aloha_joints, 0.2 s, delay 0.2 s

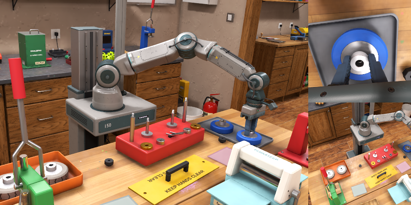R joints -55 62 -46 63 43 70 10, 611 364 45, 0 0 -100, 3 -100 0, 30. Torso joints 539. Base. Camera 1319 -788 599, -72 61 -33, 63 77 7
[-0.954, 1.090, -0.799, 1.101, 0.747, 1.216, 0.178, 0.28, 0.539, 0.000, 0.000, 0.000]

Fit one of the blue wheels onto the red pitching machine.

[-0.953, 1.061, -0.807, 1.084, 0.726, 1.255, 0.191, 0.01, 0.539, 0.000, 0.000, 0.000]
